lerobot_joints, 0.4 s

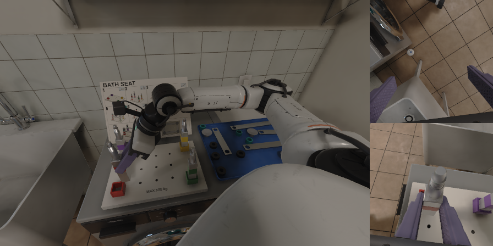R joints 77 61 -75 124 -100 61 9, 462 -124 153, 36 48 -80, 81 -59 1, 28. L joints 117 52 -90 107 -67 106 -93, 401 240 286, 0 0 -100, -48 88 0, 128. Torso joints 387. Base. Head -46 37. Camera 131 -62 520, 56 -57 -60, -72 -70 0
{"right_j1.pos": 76.5, "right_j2.pos": 60.8, "right_j3.pos": -74.6, "right_j4.pos": 124.3, "right_j5.pos": -99.7, "right_j6.pos": 60.7, "right_j7.pos": 9.4, "right_grip.pos": 22, "left_j1.pos": 117.3, "left_j2.pos": 52.2, "left_j3.pos": -89.7, "left_j4.pos": 107.0, "left_j5.pos": -66.9, "left_j6.pos": 105.5, "left_j7.pos": -93.1, "left_grip.pos": 100, "t1.pos": 387.2, "forward.pos": 0.0, "left.pos": 0.0, "turn_left.pos": 0.0, "pan.pos": -45.8, "tilt.pos": 37.1}

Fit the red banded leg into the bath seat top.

{"right_j1.pos": 75.6, "right_j2.pos": 55.4, "right_j3.pos": -74.8, "right_j4.pos": 122.1, "right_j5.pos": -102.7, "right_j6.pos": 59.4, "right_j7.pos": 12.8, "right_grip.pos": 0, "left_j1.pos": 117.3, "left_j2.pos": 52.2, "left_j3.pos": -89.6, "left_j4.pos": 107.1, "left_j5.pos": -66.9, "left_j6.pos": 105.5, "left_j7.pos": -93.0, "left_grip.pos": 100, "t1.pos": 387.4, "forward.pos": 0.0, "left.pos": 0.0, "turn_left.pos": 0.0, "pan.pos": -45.8, "tilt.pos": 37.1}
